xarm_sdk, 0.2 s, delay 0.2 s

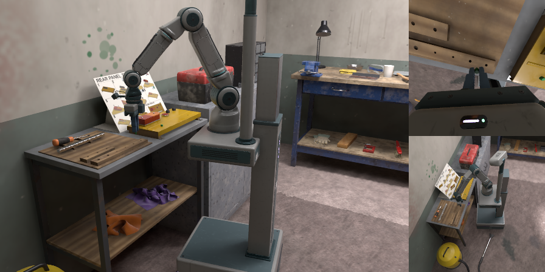R 401 252 936, 0 0 -100, 13 -99 0, 10. Base. Camera -360 1606 1433, 29 -90 -33, -95 -31 0
arm.set_servo_cartesian([401.2, 252.4, 936.5, -179.9, 0.1, 7.5])
arm.set_gripper_position(80)
base.move(0.0, 0.0, 0.0)

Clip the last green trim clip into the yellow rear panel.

arm.set_servo_cartesian([382.4, 158.2, 948.3, -180.0, 0.3, 7.5])
arm.set_gripper_position(0)
